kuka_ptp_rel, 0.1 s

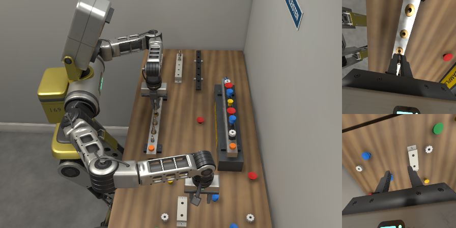R joints 118 65 -121 77 -77 88 -75, 469 -458 132, 0 1 -100, -99 11 0, 46. L joints 86 25 -81 120 -89 98 -2, 324 43 108, 0 0 -100, 99 -12 0, 10. Torso joints 385. Base. Camera 354 -1013 1113, 3 70 -71, 100 -5 -2

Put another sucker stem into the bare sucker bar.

L: PTP_REL {A1 -0.30, A2 0.23, A3 -0.23, A4 0.06, A5 -0.40, A6 -0.20, A7 -0.21}
L: GRIP(0.3)
